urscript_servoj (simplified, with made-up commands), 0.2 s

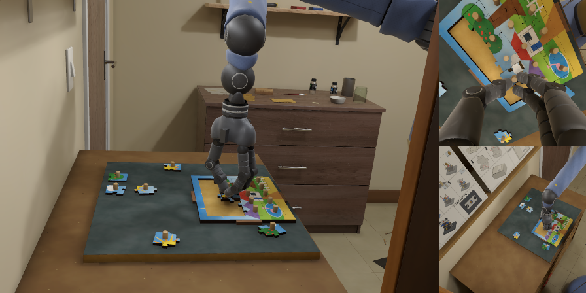R joints 108 25 -118 118 -65 5 34, 646 -65 75, 1 -1 -100, -82 57 -1, 2, tips 0 -11 177, 15 16 179, -15 10 178. Torso joints 724. Base. Camera 784 990 510, -10 -95 -30, -99 8 7
servoj([1.8825, 0.4389, -2.0649, 2.0509, -1.1389, 0.0788, 0.6020])
rq_move(251)
set_thumb([0.000, -0.011, 0.177])
set_index([0.015, 0.016, 0.179])
set_middle([-0.015, 0.010, 0.178])
set_torso([0.724])
set_base([0.000, 0.000, 0.0000])

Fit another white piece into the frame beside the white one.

servoj([1.8660, 0.4346, -2.0658, 2.0548, -1.1259, 0.0685, 0.5608])
rq_move(255)
set_thumb([0.000, -0.010, 0.176])
set_index([0.015, 0.014, 0.178])
set_base([0.000, 0.000, 0.0002])
